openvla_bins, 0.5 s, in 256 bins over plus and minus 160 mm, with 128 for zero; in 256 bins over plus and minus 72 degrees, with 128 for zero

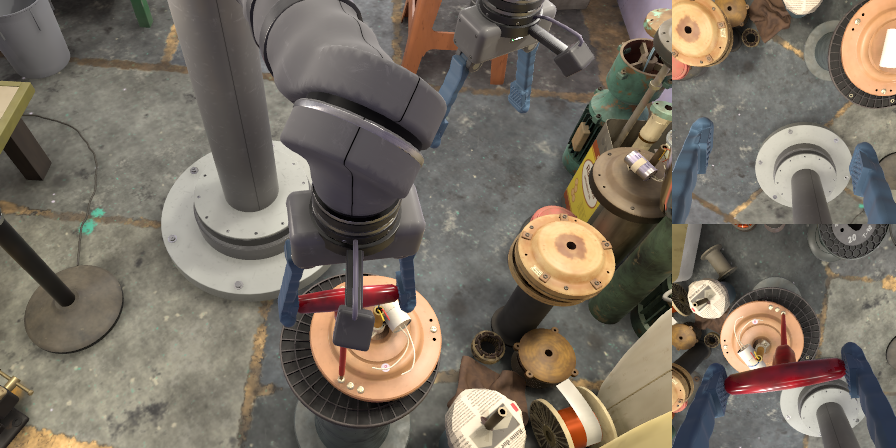R 11 75 531, -2 54 84, -99 10 -9, 103. L 183 -139 702, 0 55 83, -90 37 -24, 124. Camera 1316, 0 -55 -83

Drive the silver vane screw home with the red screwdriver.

126 128 128 128 182 211 192 128 128 128 128 128 128 255
